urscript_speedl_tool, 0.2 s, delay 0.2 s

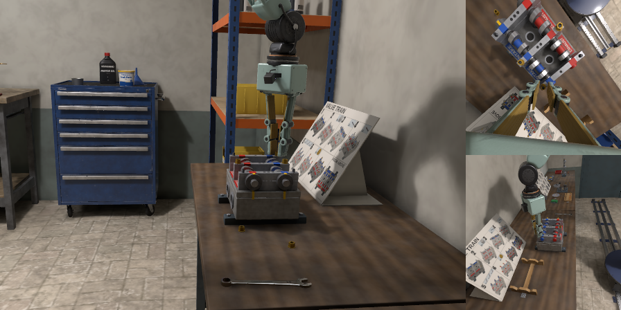R 140 262 1217, 0 100 0, -75 0 66, 23. Base. Camera 427, 1 23 97, 100 -3 0

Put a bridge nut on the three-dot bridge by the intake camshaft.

speedl(in_tool([0.057, -0.050, -0.064, 0.01, -0.01, -0.57]), a=5)
rq_move(222)
set_base([0.000, 0.000, 0.00])
